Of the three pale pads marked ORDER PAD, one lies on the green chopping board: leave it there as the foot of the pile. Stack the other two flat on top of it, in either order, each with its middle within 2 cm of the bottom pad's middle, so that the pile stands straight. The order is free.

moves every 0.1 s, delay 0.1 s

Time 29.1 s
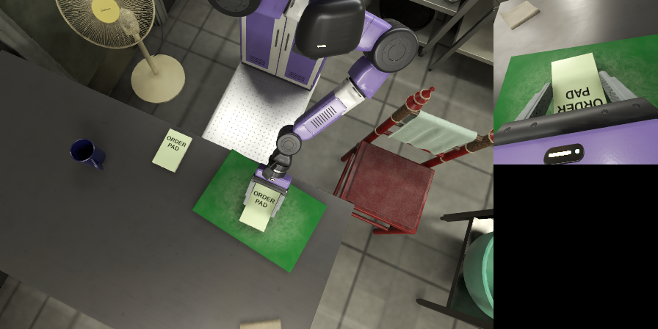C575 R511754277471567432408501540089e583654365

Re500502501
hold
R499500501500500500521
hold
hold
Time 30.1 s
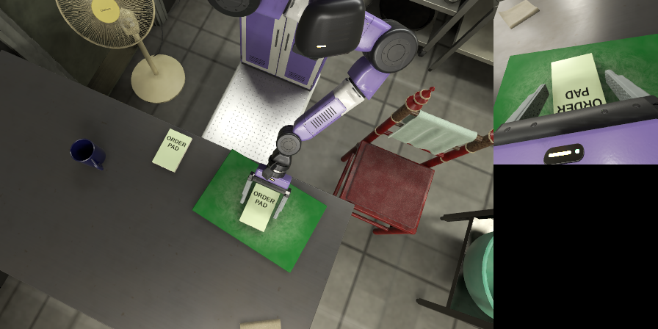C575 R511752277471567432408500540110e583652364

R480472507
R468473511501500499500
R458478516502499499500e492500477
R452484521502499499500e488513477
R450490524502500499500e484522475
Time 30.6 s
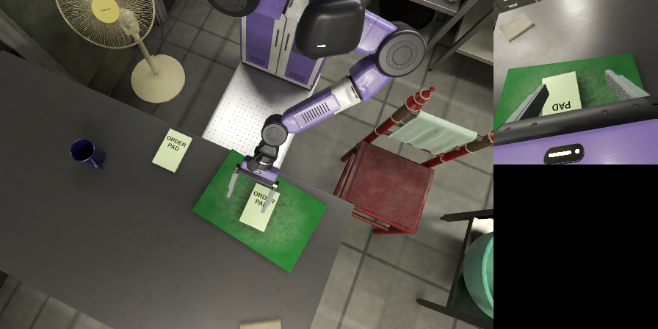C575 R492739283472569434408500539110e581649354

R451495527502500499500e480529475
R453498529503500499500e476534477
R454501531503500499500e472539480
R455504533503500498500e468545484
R457506535503500498500
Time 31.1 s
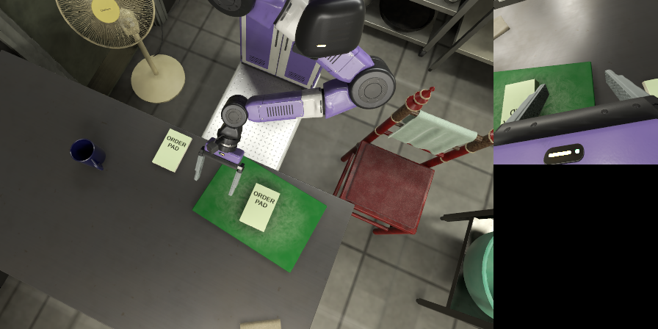C575 R469739297473573437408500539110e567669342

R459507537
R461509538502500499500e460546498
R463511539503500499500e458545503
R465514540503500499500e458542507
R467515540502500499500e457536507
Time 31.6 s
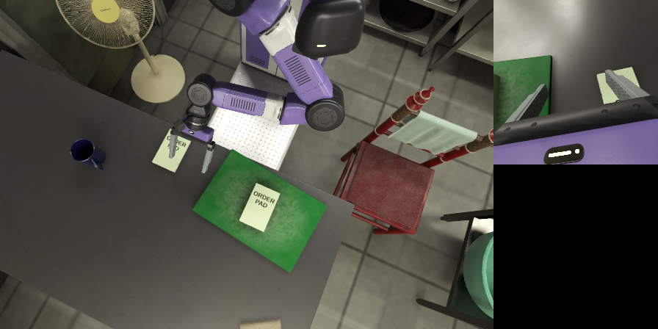C575 R447744317475577441408500539110e546693341

R471516537502500499500e457524495
R476515533e460514487
R484513525e469508488
R489509517e479505493
R494504508e489503497
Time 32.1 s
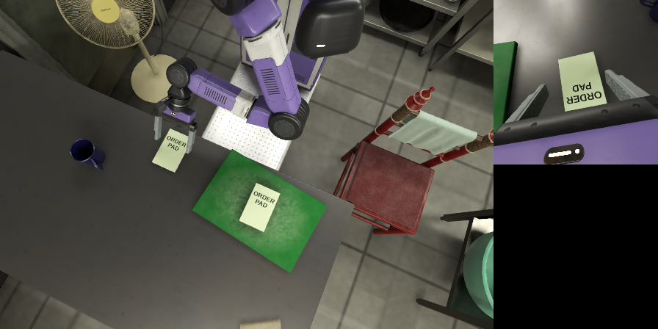C575 R434753334476578442408500539110e527701337

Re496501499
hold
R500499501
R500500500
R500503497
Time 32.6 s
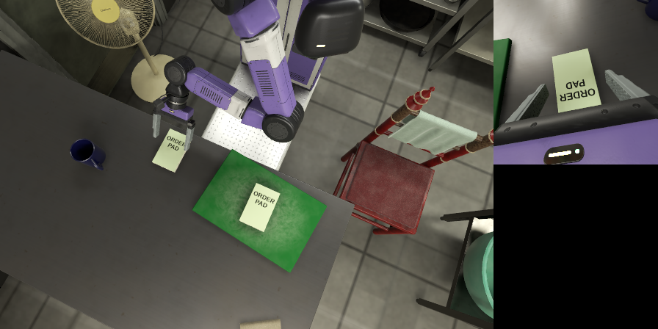C575 R433753334476578443408500539110e526702337

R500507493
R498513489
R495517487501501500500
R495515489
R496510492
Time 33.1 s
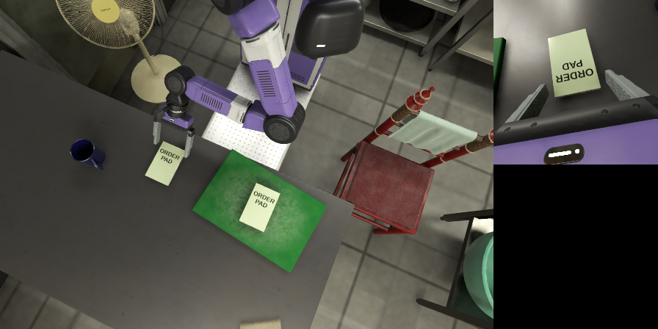C575 R432761328476579443408500540110e527700335

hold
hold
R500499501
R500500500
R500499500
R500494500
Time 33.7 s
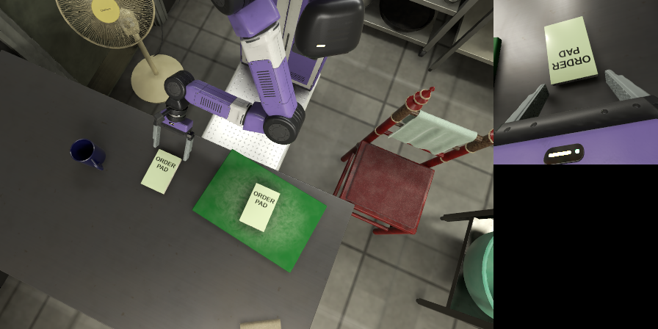C575 R431762328475579443408500540110e527700335

R500488500e502500501
R499483498e502499501
R497480495e500498498
R494482488499500500500e498498496
R492487483e498499496
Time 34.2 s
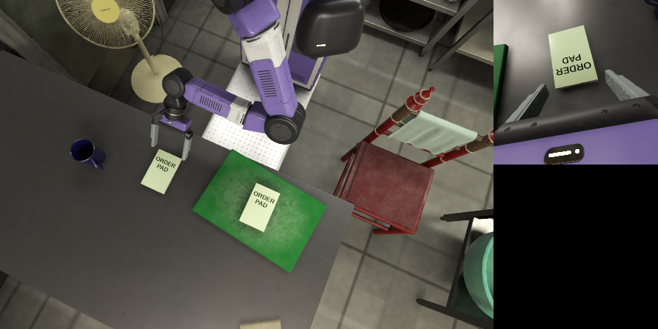C575 R431754326475579443408500540110e527699334

R490493480
R490497480
R492500484499500501500
R495501489
R498501494
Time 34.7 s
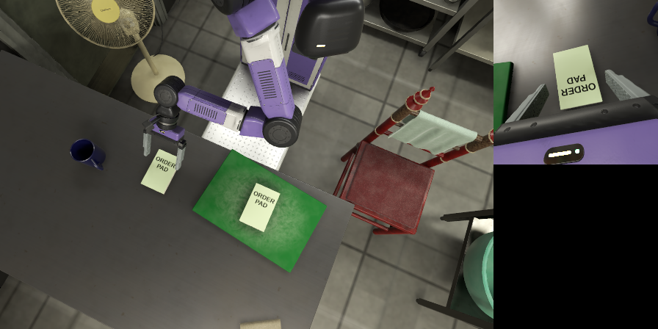C575 R426753316475578442408500540110e525699331

R499500498500500500500
hold
hold
R498503498
R496508494
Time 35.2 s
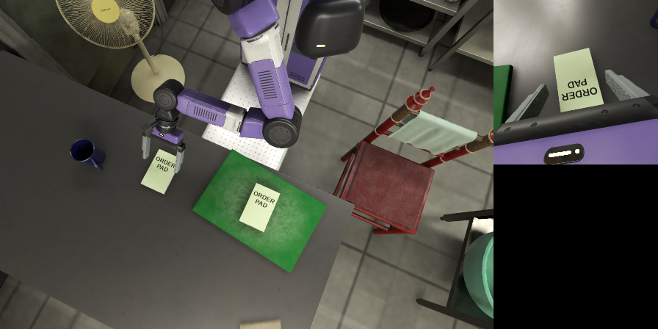C575 R426754314475578442408500540110e525698331

R495513490e497503503
R494516488501500499500
R495515489
R496510492500500500500
R498505496
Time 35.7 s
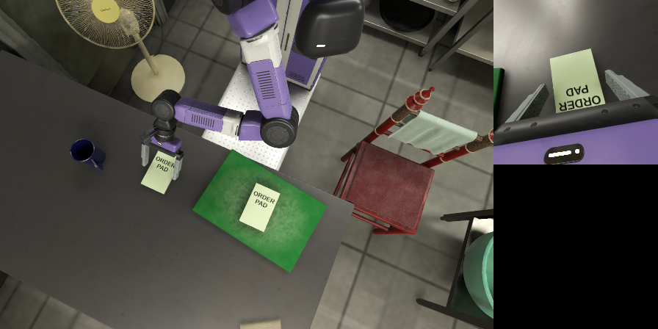C575 R423761309476578443408500540110e523700331

hold
hold
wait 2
R500499501500500500460
R500499501500500500460
R500499501500500500460
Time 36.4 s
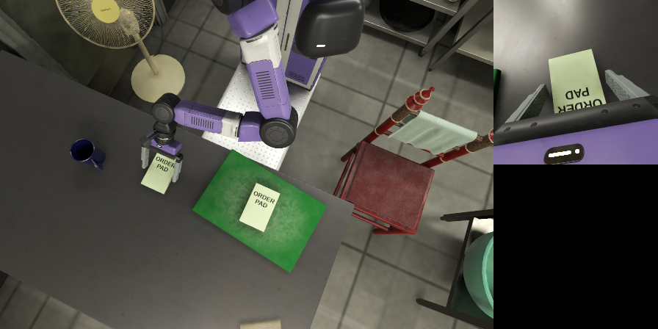C575 R423762308475578443408500540107e523700331

R500499500500500500460
R500499500500500500460
R500499500500500500490
R500498501500500500490
R500492501500500500490
R502484500
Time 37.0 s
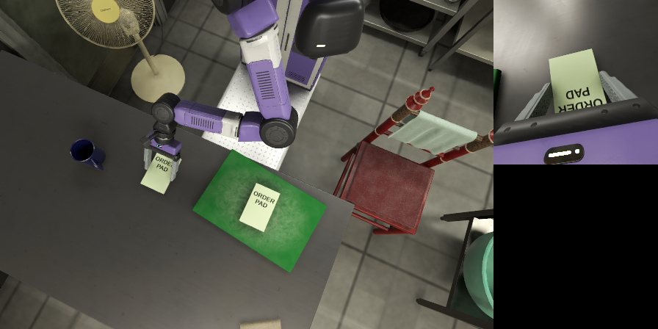C575 R423761308475578443408500540089e523699331

R507475498e508494497
R514468495e515490496
R525466492
R535467488
R542473486e545469497
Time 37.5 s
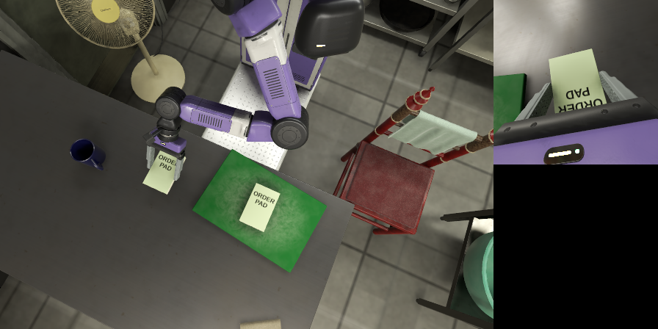C575 R434745305475578443408500540089e534691328

R547479485e550466504
R549485484e552462509
R550489483500500500500e551459513
R551493483e549457518
R550496484e544457522
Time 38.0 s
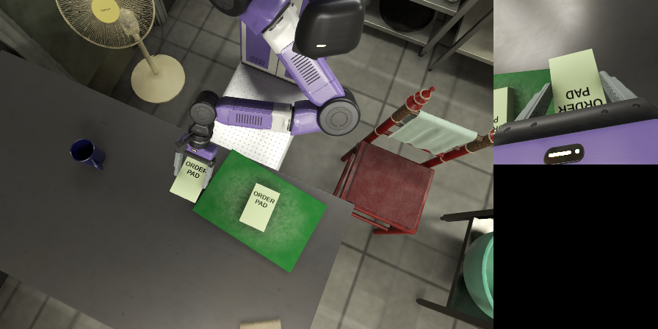C575 R461738297475578443408500540089e562670335

R545499486e536462522
R538502488e528469520
R528502490
R519502494
R510501497
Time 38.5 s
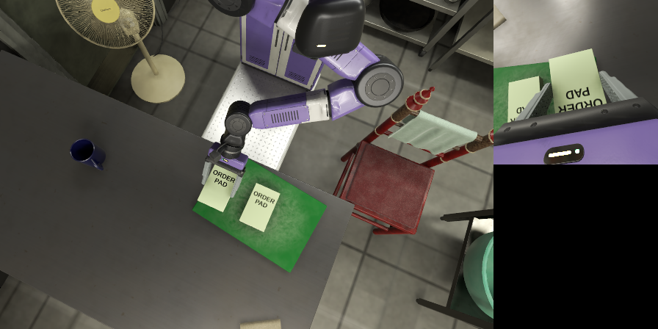C575 R480739291475578443408500540089e575655344

hold
hold
R499499501
R500499501
R506499498
R513499494
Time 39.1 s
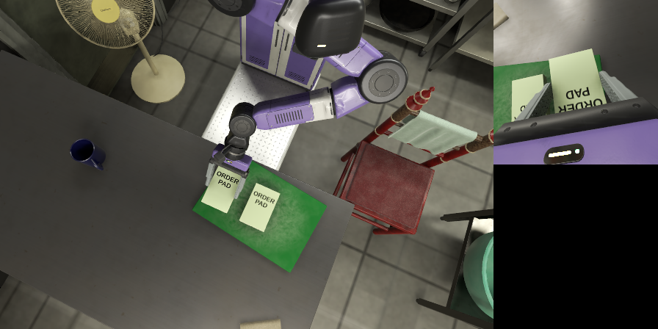C575 R483739290475578443408500540089e576653345

R521500490
R528501487
R534502485e512479515
R539504483
R539507482
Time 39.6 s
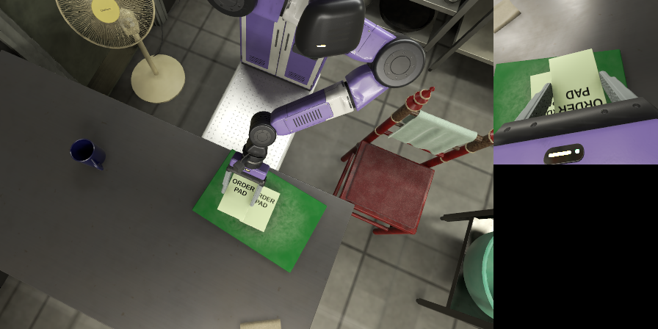C575 R498741283475578443408500540089e581643351

R535511483
R526516488
R517519493
R508517497
R503512499
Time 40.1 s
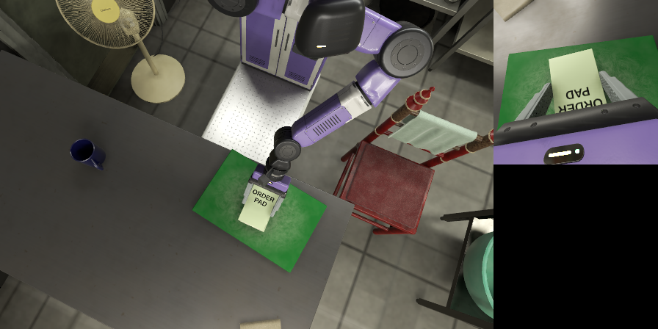C575 R511751277475578443408500540089e582642354

R500506500
hold
hold
R499500501500500500521
hold
hold
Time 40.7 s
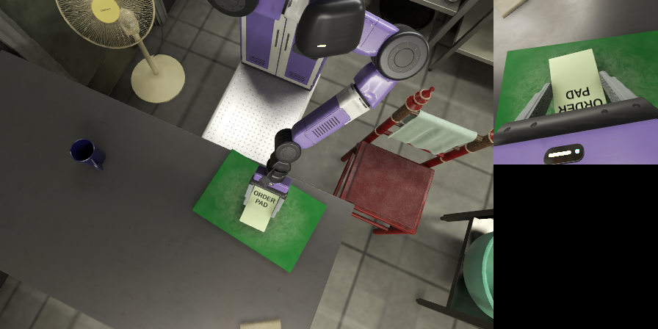C575 R511752277475578443408500540105e582644354

hold
R499495501
R499490501
R500484503
R501477505
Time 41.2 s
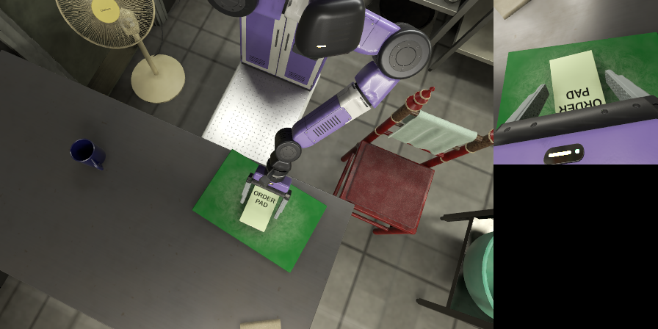C575 R511748277475578443408500540110e583641354

R503470508e507474509
R505465513
R507465516
R506469516
R505476515
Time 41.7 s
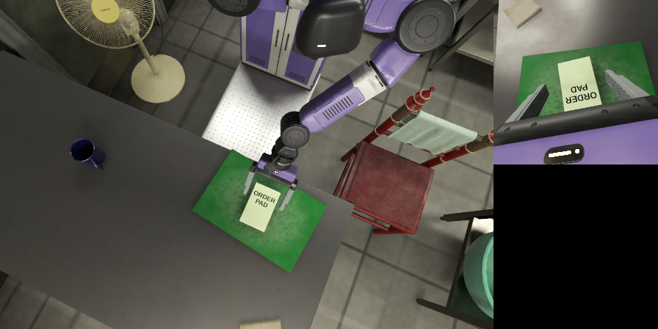C575 R514731284475578443408500540110e586624361

R505483512
R503490507
R500495503
hold
hold
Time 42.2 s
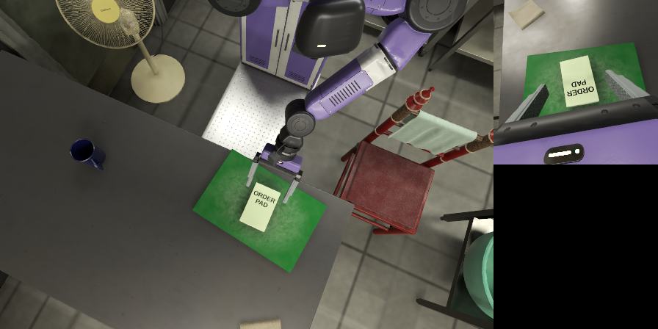C575 R516727287475578443408500540110e586619364

hold
hold
hold
hold
hold
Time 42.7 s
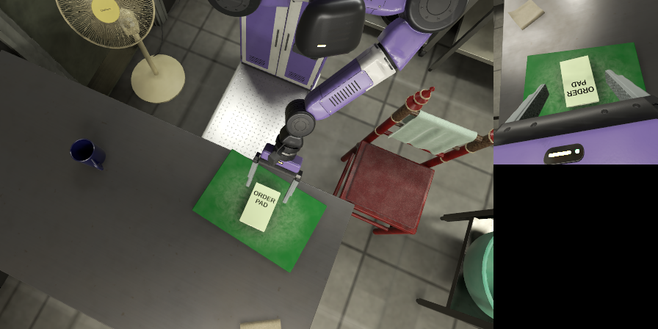C575 R516727287475578443408500540110e586619364

hold
hold
hold
hold
hold
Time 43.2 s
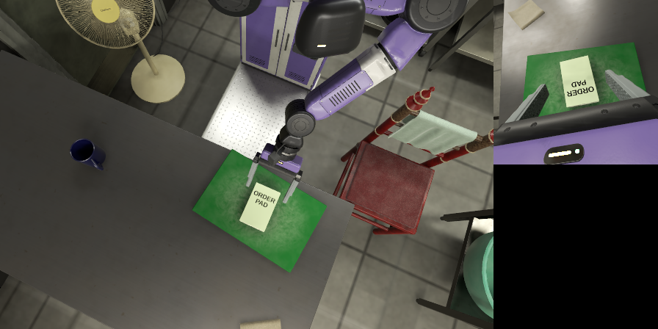C575 R516727287475578443408500540110e586619364

done
